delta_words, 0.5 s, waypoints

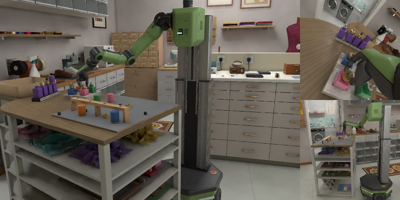R -428 282 1605, 0 100 -1, -91 0 42, 1, tips 0 36 124, 30 61 125, 7 43 71, -10 40 64. Base. Camera 1260, 0 24 97, 100 2 0

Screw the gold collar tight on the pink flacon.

R right 0 close 1t515506497i490491495m500500499r500500500 B500500500
